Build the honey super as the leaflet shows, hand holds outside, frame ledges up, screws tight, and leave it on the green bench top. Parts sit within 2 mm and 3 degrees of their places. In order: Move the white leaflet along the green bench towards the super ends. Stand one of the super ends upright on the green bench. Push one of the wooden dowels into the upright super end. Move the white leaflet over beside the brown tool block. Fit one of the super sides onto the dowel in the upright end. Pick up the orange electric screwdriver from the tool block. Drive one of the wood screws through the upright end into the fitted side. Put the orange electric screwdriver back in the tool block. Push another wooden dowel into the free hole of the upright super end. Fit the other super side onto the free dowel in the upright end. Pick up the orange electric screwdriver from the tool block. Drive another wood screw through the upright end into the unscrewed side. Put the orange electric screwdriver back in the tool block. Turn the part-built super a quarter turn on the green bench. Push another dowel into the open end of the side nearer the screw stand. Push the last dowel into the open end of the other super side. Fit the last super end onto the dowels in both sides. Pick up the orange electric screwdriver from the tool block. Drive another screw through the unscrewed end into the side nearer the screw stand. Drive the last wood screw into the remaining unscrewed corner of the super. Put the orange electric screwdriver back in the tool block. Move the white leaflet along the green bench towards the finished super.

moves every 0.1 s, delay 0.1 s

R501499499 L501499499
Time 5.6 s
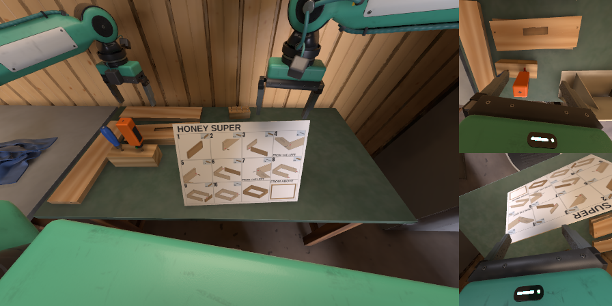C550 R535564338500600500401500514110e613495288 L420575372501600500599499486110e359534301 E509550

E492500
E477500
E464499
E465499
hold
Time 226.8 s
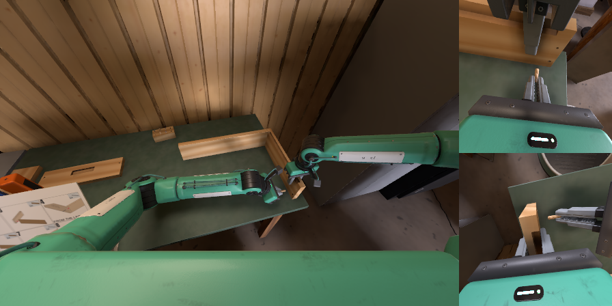C550 R568650335500600500403500476022e642553296 L557657327569571516523500403006e426622308 E500550

L508497486500499500500
L510497485
L509497490
L506498494500499500500
hold
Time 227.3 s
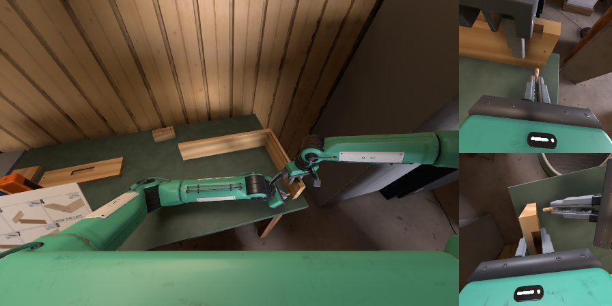C550 R568650335500600500403500476022e642553296 L561657323569571517524500403006e430624307 E500550

hold
hold
hold
L501499500
L503499501
L505499501
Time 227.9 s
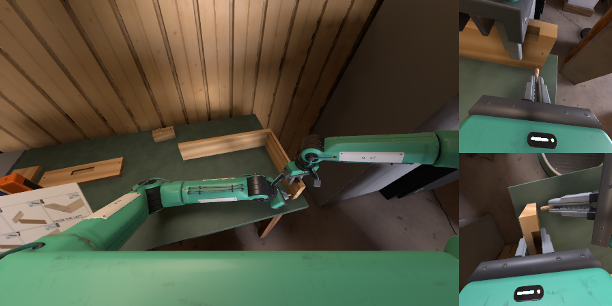C550 R568650335500600500403500476022e642553296 L562657322569571517525500403006e431625307 E500550

R498499499500500500500 L506499501
R497499499500500501500 L507499500e508497505
R496499498500501502500e499498501 L507499501
Re499498501
L502498501
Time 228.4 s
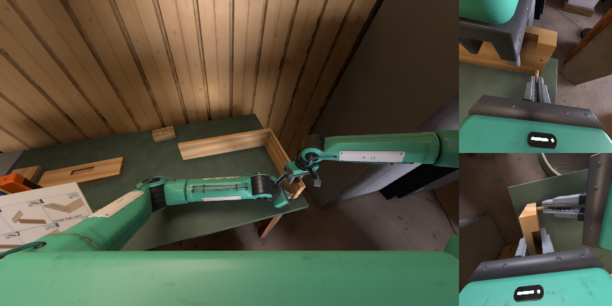C550 R568649335500600500403499476022e642552296 L565657323568571517524499403006e434623308 E500550

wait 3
R497499499500500500500 L501498500
R499499499 L499498500
R499499499500500499500
L499498500501500500512
hold
hold
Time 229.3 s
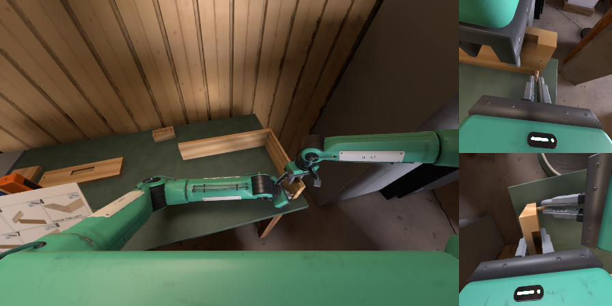C550 R568650335500600500403500476022e642552296 L565657323568571517524500403017e434623308 E500550

hold
L498499499
L494499498
L490499497
L490500496
L492499496
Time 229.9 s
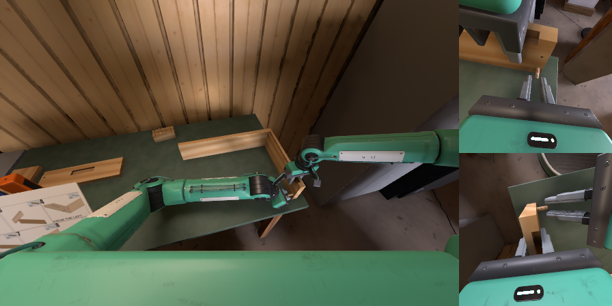C550 R568650335500600500403500477022e642552296 L562657322568571518525500403018e431624308 E500550

L495499498
hold
hold
L499499499500500500482
hold
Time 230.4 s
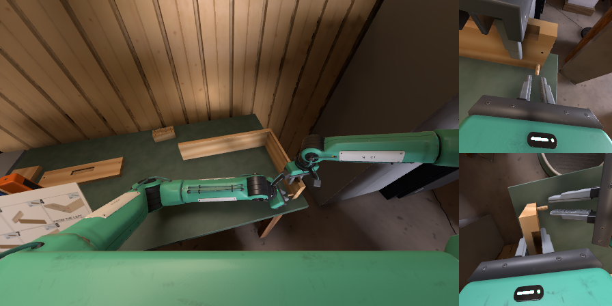C550 R568650335500600500403500477022e642552296 L561657322568571517525500403011e430624307 E500550

hold
hold
hold
L502500500
R498499499500500500500 L506500501
R497499499500500501500 L507499501
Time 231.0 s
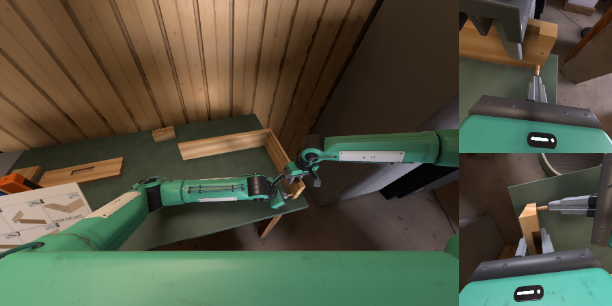C550 R568650335500600500403500476022e642552296 L562657322568571517525500403000e431624307 E500550

R495499498500501502500 L508499501
R492499497500502503500 L510499501500500499500
R491499497499502504500 L511499502
R489499496499503505500 L512499502
R487499496499503506500 L512499502
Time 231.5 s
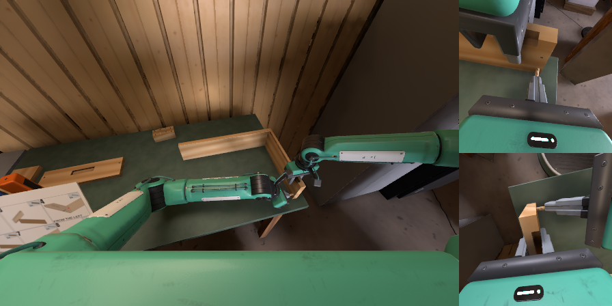C550 R569650335499600499403499477022e642553296 L564657323567572517525500403000e434623308 E500550

L511499502
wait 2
R488499496499502505500 L509499501
R493499497500501502500 L503499500
R498499498500500500500 L496498498
R499499499501499499500 L492495497
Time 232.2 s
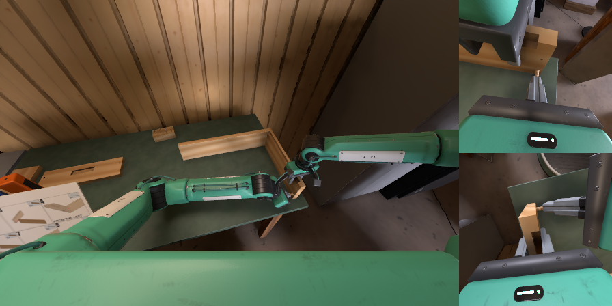C550 R568650335499600499403499477022e642552296 L564657323567572517525500403000e434623308 E500550

L488493496500500499518
L487490495
L486489496
L490492497
hold
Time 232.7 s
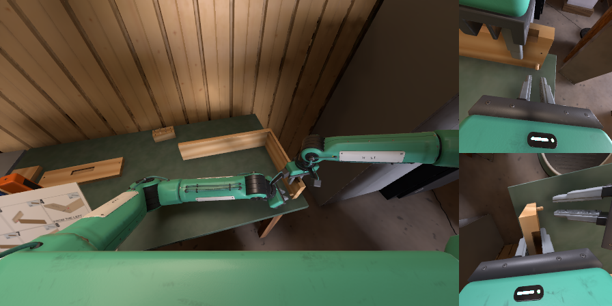C550 R568650335500600500403500476022e642553296 L558653321569571517524500403018e427623308 E500550

hold
hold
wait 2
R499499499500500499526
hold
hold
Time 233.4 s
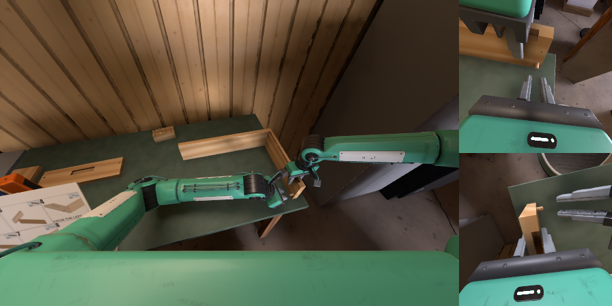C550 R568650335500600500403500477047e642553296 L558653321568571517524500403018e427623308 E500550

hold
hold
L499499499
R500496499
R500484499
R499471499 L498497499
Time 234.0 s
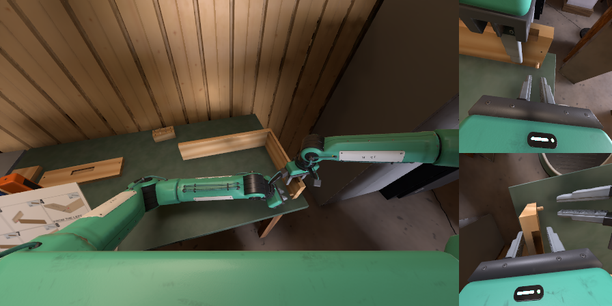C550 R569647335500600500403500476048e642551295 L558653321568571517524500403018e427623308 E500550

R498465499 L494484498
R499463498e505483492 L489471499
R499461495500500500500 L489464510
R499461489 L491464523
R499461480 L494465534
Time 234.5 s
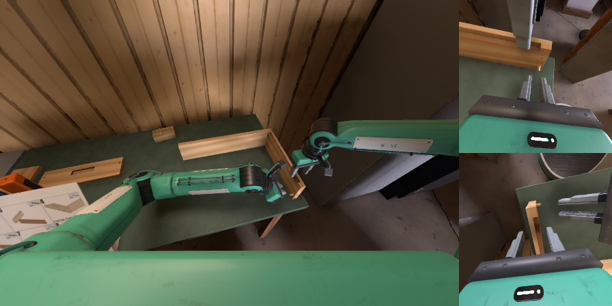C550 R568630334500600500403500476048e645545291 L554641324569571517524500403018e425619311 E500550

R500461471 L495466539e498471521
R499461467 L496465540e499470520
R499461466 L497464539e501471518
R499460467 L498463538
R499460471 L498462537
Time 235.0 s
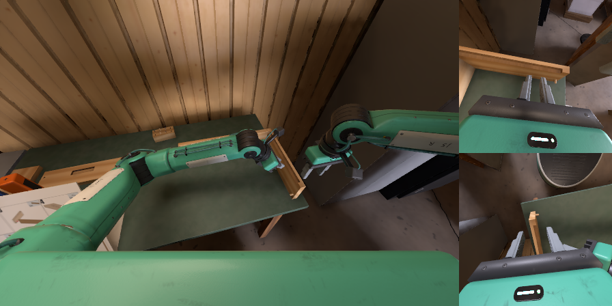C550 R569609319500600500403500476048e651540280 L552623345568571517524500403018e424604321 E500550

R499463486e502488490 L499460535
R498469504e498487500 L499458534
R498484526e492489513 L500457532
R499500541e488494522 L500456529
R499508546e486497526 L500454526
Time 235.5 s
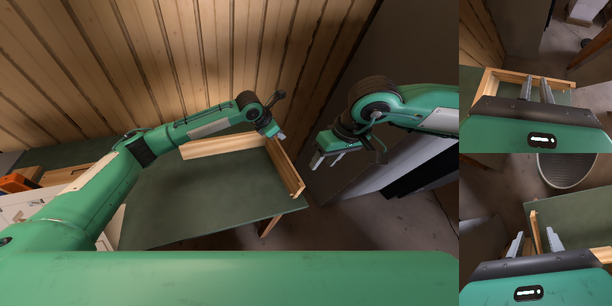C550 R569595321500600500403500476048e651534276 L553602363568571517524500403018e428590329 E500550

R499508542e487499524 L501451522
R499504525e492500515 L501448517
R499501508e497500506 L501447512
L502446505
L501446499
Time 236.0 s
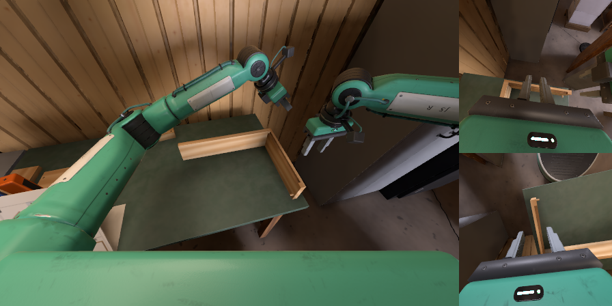C550 R569598335500600500403500476048e646533285 L553576373568571517524500403018e434574333 E500550

L500450493
L499455490
L499473492
L499489496
hold
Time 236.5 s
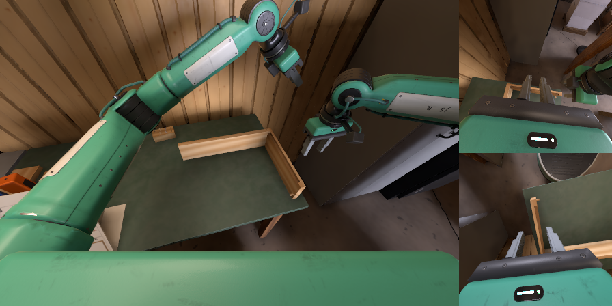C550 R568598335500600500403500476048e646533285 L554555370568571517524500403018e438560335 E500550

hold
hold
B502503504
B505509513
B508517523
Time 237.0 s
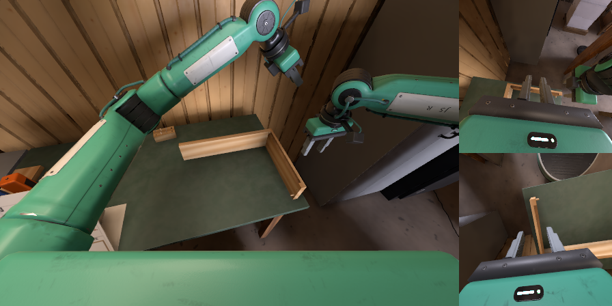C550 R568598335500600500403500476048e646533284 L554555370568571517524500403018e438560335 E500550

B511524532
R495499500 L495499500 B514531541
B517537550
B519542557
B521548564
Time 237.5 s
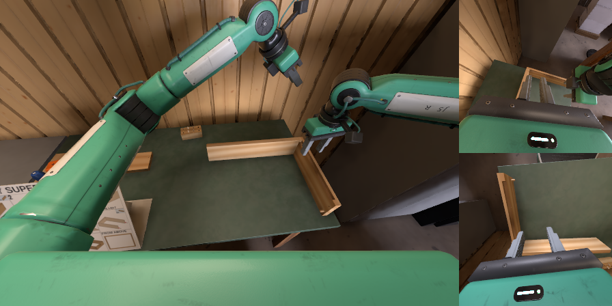C550 R568599335500600500403500476048e645533285 L554555370568571517524500403018e437560335 E500550

B522552570
B524556576
B525559580
B525560581
B525561582
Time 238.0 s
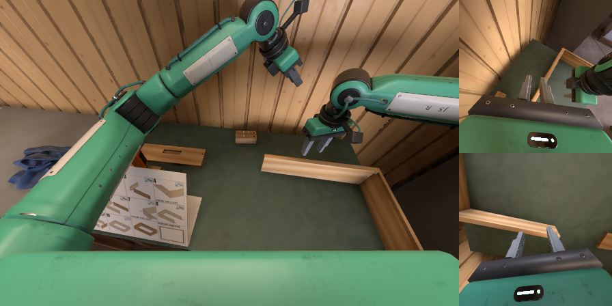C550 R568599334500600500403500476048e651533279 L554555370568571517524500403018e444560334 E500550

B526563585
B526561582
B525560580
B524558578
B523554573
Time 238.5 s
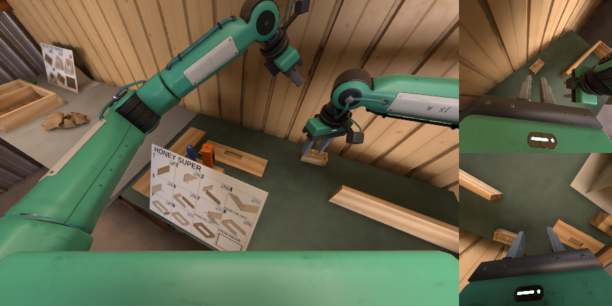C550 R568599334500600500403500476048e651533278 L554555370568571517524500403018e444560334 E500550

B522550568
B520545561
B518540555
B516535547
B513528538
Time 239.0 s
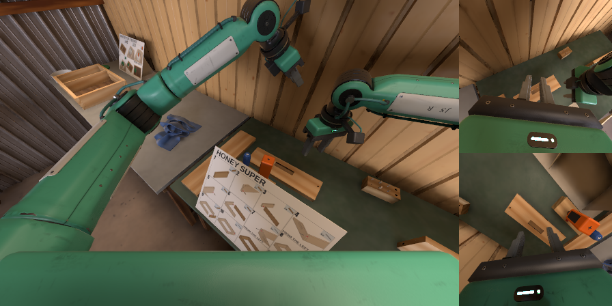C550 R569598334501600500403500476048e650533280 L554555370569571517524500403018e442560335 E500550

B510521529
B507514520
B503507510
hold
hold
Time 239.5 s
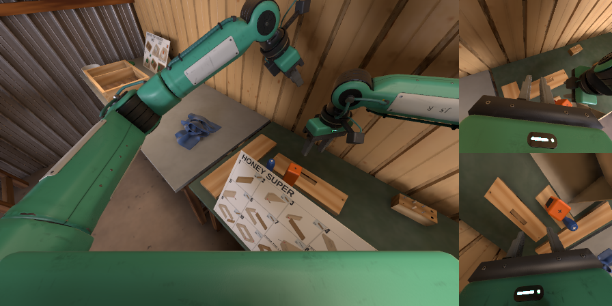C550 R569598334501600500403501476048e647533284 L554555370569571517524500403018e439560334 E500550

hold
hold
hold
hold
hold
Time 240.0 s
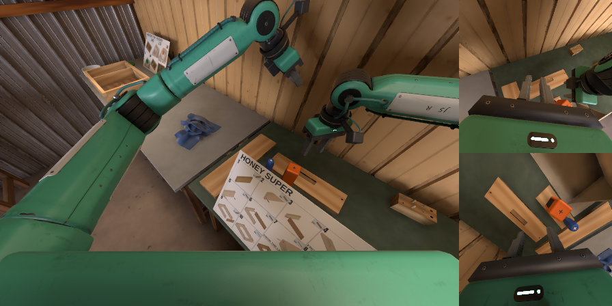C550 R568599335500600500403500476048e646533285 L554555370568571517524500403018e438560335 E500550

hold
hold
hold
R490505519500507500506 L482483499
R481511538500514500519 L466466499
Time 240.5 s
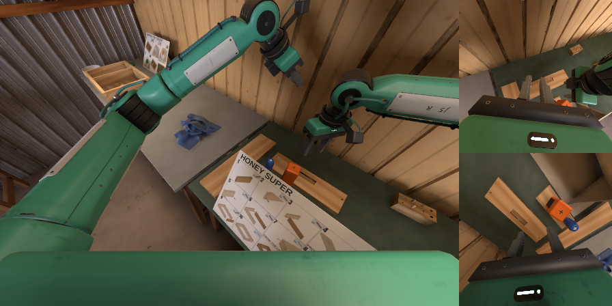C550 R568599335500600500403500477048e646533285 L554555370568571517524500403018e438560335 E500550

R473514547500517500500 L457458500
R472515546501518500506e465497541 L457460500
R472515545501518500500 L460459498
R471515543501518500512 L464462497
R468516540501518500500 L477476497
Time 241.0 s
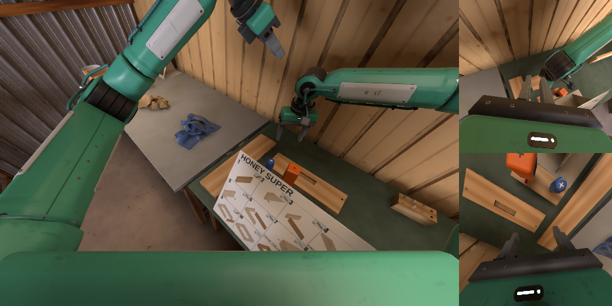C550 R555607359500600499400501509083e631532304 L533534370569571517524500403018e426552334 E500550

R466517539501518500519 L491491499
R463519536501518500500
R461521531501518500506
R458524523501518500500e455513527 L499499498
R456527514501518501500e457514523
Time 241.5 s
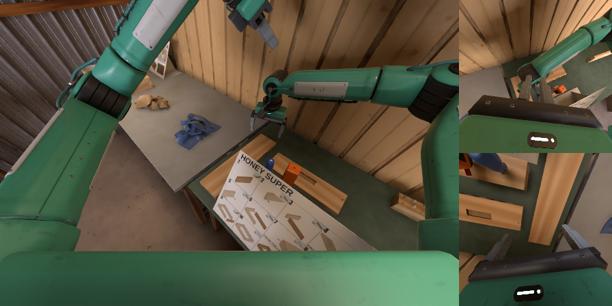C550 R535619379501600499410501543110e605538324 L529530370568571517524500403018e423549333 E500550

R458532499501518500500
R463534486501517500500
R471534476501516500500
R480536471501515501500
R489537479501510501500
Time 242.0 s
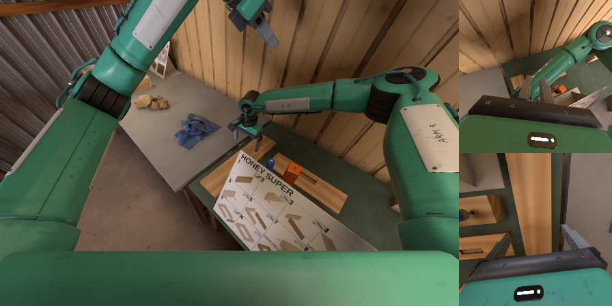C550 R518637372500600500427500569110e593546330 L529530370568571517524500403018e424549334 E500550

R496535491
R499525498
R500513500
hold
R500500499
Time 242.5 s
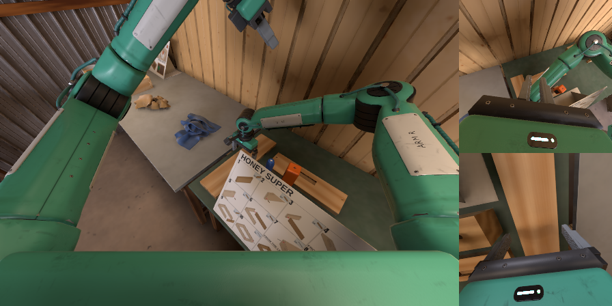C550 R517649370500600500430500571110e591552331 L529530370568571517524500403018e423549333 E500550

hold
hold
hold
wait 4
R498511501497500497500
R497522503495500495500
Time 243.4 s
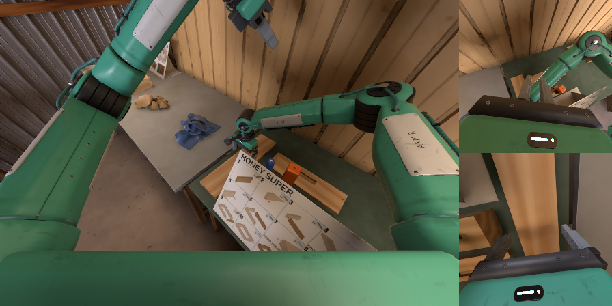C550 R517649370500600500430500571110e591553331 L529530370568571517524500403018e423549334 E500550

R497523502496499496500e479516505
R498516501
R501509497
R503503496
R503500497502500501500
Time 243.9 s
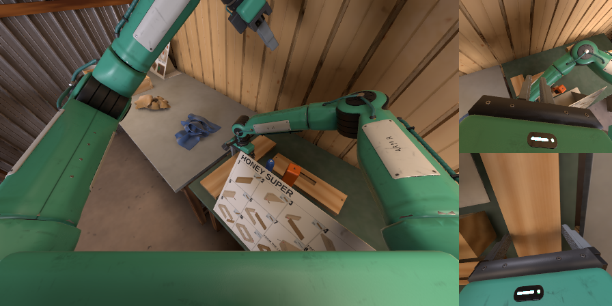C550 R516659371505600495429507570110e585559333 L529531370568571517524500403018e423549334 E500550

R501500498503501502500
R501501498503501503500
R501502498503500503500
R501504499502500502500
R500508499
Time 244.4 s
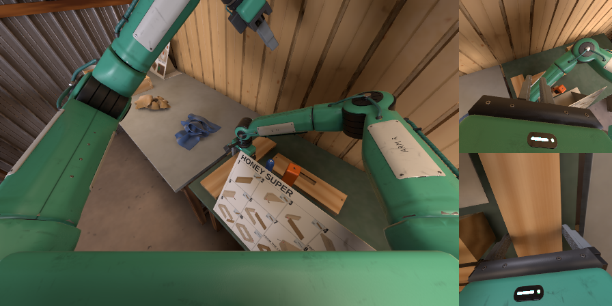C550 R516660370500600500429500571110e588559332 L529531370568571517524500403018e423549334 E500550

R500510499
R500511499
R500510499
hold
hold
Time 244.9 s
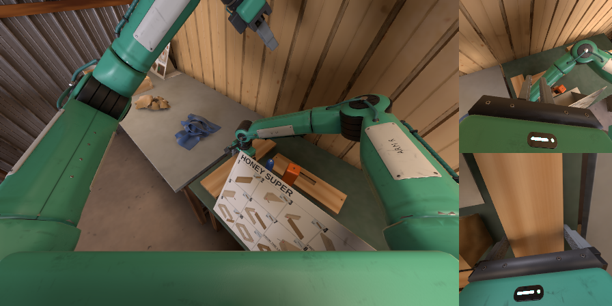C550 R516663371500600500429500571110e588561332 L529531370568571517524500403018e423549334 E500550

hold
hold
hold
R500499498500500500490
R500499499500500500490
R500499499500500500482
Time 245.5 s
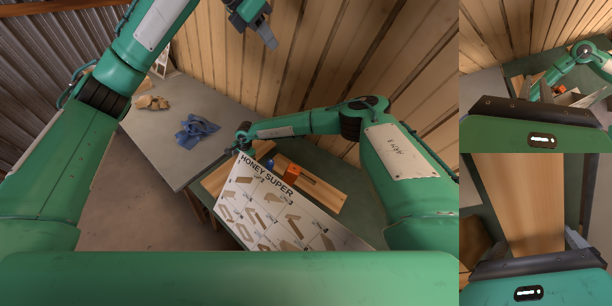C550 R516664370500600500429500571110e587562332 L529531370568571517524500403018e423549334 E500550

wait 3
R500497499
R500487499
R500474499
R498463499
R495458498
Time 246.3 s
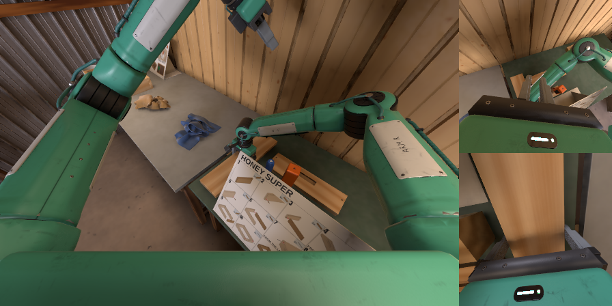C550 R517658370500600500429500571110e589559331 L529531370568571517524500403018e423549333 E500550

R488452498e496476501
R483449498e492473501
R479446498500498501500e490474501
R478446498500497502500e491476500 L497497498501501500504
R478446497499495503500e493480499 L486492495506505501500
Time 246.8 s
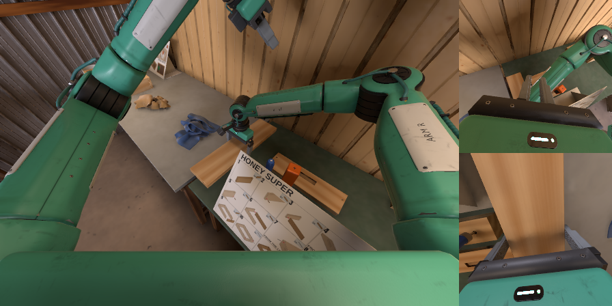C550 R508630370499600500428499569110e587542331 L529530370568571517524500403022e423549333 E500550

R479447496498491506500e497483498 L474485493510510503504
R480450496498488508500 L466481492513512503500
R481454496499486510500 L466481491513513504504
R482458496499486511500 L467482491513512504500
R484457497499485511500 L468482490513512504504
